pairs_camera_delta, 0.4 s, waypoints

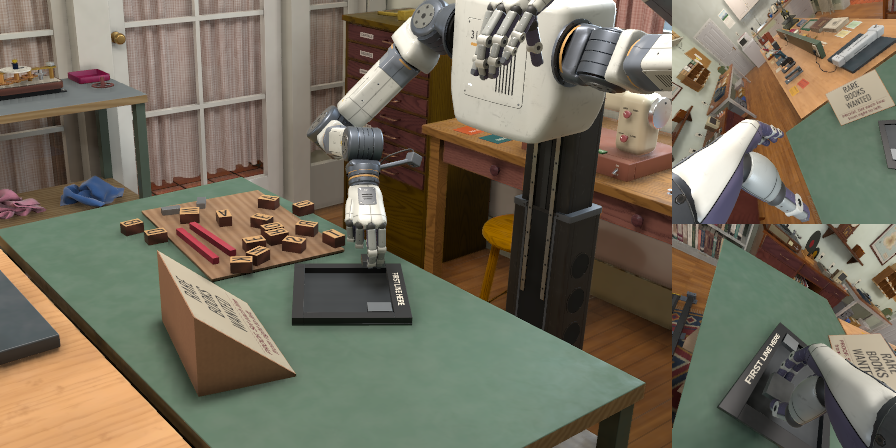R 72 63 1692, -1 93 38, 7 38 -92, 31, tips 14 23 124, 23 70 125, 7 70 125, -10 43 56, -22 42 51. L 243 -226 1224, -1 93 37, 80 -22 56, 96, tips 15 12 123, 21 -106 124, 4 -106 125, -13 -107 122, -28 -104 102. Base. Camera 744, 1 -93 -37

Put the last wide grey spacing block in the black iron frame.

R: position x=+4 y=+26 z=+6 rotation rx=+0.1 ry=+0.6 rz=+0.1 grip=-15 thumb thumb_x=+1 thumb_y=+9 thumb_z=-1 index index_x=+0 index_y=-3 index_z=-1 middle middle_x=+0 middle_y=-5 middle_z=-2 ring ring_x=+0 ring_y=+0 ring_z=+0 little little_x=+0 little_y=+0 little_z=+0 | L: position x=+0 y=+0 z=+0 | base forward=+0 left=+0 turn_left=+0.0
